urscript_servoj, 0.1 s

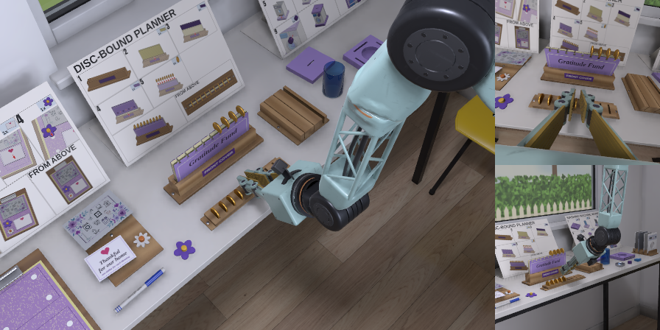R joints -18 64 109 21 -46 -4, 976 208 74, 80 -2 -60, -2 -100 0, 13. Torso joints 242. Camera 374 698 1186, 46 -37 -80, -69 -72 -6
servoj([-0.3077, 1.1122, 1.8987, 0.3713, -0.8063, -0.0611])
rq_move(236)
set_torso([0.242])

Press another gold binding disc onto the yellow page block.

servoj([-0.3053, 1.1371, 1.8759, 0.3681, -0.8064, -0.0597])
